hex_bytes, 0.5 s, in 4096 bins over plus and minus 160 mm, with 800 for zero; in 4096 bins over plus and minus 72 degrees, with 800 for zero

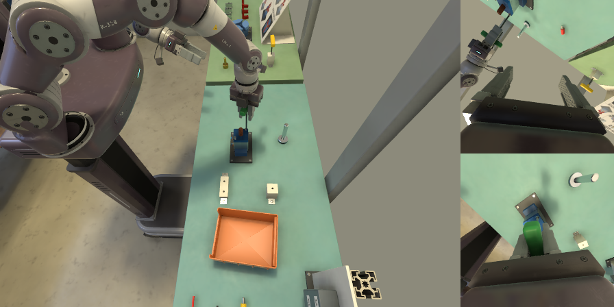R 23 576 519, 0 100 -1, 91 0 -41, 24. L -145 504 753, 86 43 -27, 7 42 90, 94. Base. Camera 1602, -5 85 53, 100 6 0

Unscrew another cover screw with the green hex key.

8028038528047FD8DBFFF8017FE7FC800800800000800800800
